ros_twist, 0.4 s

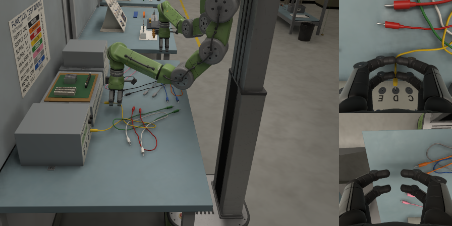R 250 -545 94, 0 0 -100, -1 100 0, 20, tips 18 -18 131, 18 18 130, -18 18 130, -18 -18 130. L 492 42 33, 5 1 -100, 2 100 1, 0, tips 18 8 131, 18 -7 132, -18 -8 131, -18 9 131. Base. Camera 354 1445 781, -7 -87 -49, -100 5 5

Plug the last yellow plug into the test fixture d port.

right_twist: {linear: {x: 0.000, y: 0.000, z: 0.000}, angular: {x: 0.00, y: 0.00, z: 0.00}}
right_gripper: {position: 0.020}
right_thumb: {thumb_x: 0.000, thumb_y: 0.000, thumb_z: 0.000}
right_index: {index_x: 0.000, index_y: 0.000, index_z: 0.000}
right_middle: {middle_x: 0.000, middle_y: 0.000, middle_z: 0.000}
right_ring: {ring_x: 0.000, ring_y: 0.000, ring_z: 0.000}
left_twist: {linear: {x: 0.042, y: 0.003, z: -0.013}, angular: {x: 0.00, y: -0.01, z: 0.00}}
left_gripper: {position: 0.000}
left_thumb: {thumb_x: 0.000, thumb_y: 0.000, thumb_z: 0.000}
left_index: {index_x: 0.000, index_y: 0.000, index_z: 0.000}
left_middle: {middle_x: 0.000, middle_y: 0.000, middle_z: 0.000}
left_ring: {ring_x: 0.000, ring_y: 0.000, ring_z: 0.000}
cmd_vel: {linear: {x: 0.000, y: 0.000}, angular: {z: 0.000}}
